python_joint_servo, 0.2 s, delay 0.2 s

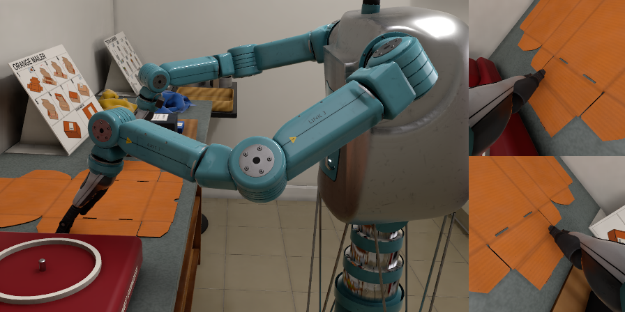R joints 79 29 -77 65 66 -73 31, 599 -214 830, -39 -4 -92, 92 8 -39, 31, tips 55 104 74, 27 143 97, 5 156 99. L joints 61 21 -38 66 38 -89 18, 599 226 830, -39 4 -92, -92 7 39, 31, tips 56 -104 74, 27 -143 97, 5 -156 99. Torso joints 272. Base. Camera 361 1126 1317, 0 -94 -33, -100 -1 4
right.servo_j([1.377, 0.514, -1.347, 1.140, 1.149, -1.277, 0.541])
right.gripper.move(0.031)
right.move_thumb(0.055, 0.104, 0.074)
right.move_index(0.027, 0.143, 0.097)
right.move_middle(0.005, 0.156, 0.099)
left.servo_j([1.067, 0.363, -0.663, 1.148, 0.658, -1.552, 0.306])
left.gripper.move(0.031)
left.move_thumb(0.056, -0.104, 0.074)
left.move_index(0.027, -0.143, 0.097)
left.move_middle(0.005, -0.156, 0.099)
torso.move(0.272)
base.move(0.000, 0.000, 0.000)

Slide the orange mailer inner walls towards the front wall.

right.servo_j([1.317, 0.675, -1.344, 1.479, 1.117, -1.337, 0.711])
right.gripper.move(0.029)
right.move_index(0.027, 0.144, 0.097)
right.move_middle(0.004, 0.149, 0.106)
left.servo_j([0.908, 0.470, -0.631, 1.487, 0.680, -1.676, 0.431])
left.gripper.move(0.028)
left.move_index(0.027, -0.144, 0.097)
left.move_middle(0.005, -0.149, 0.107)
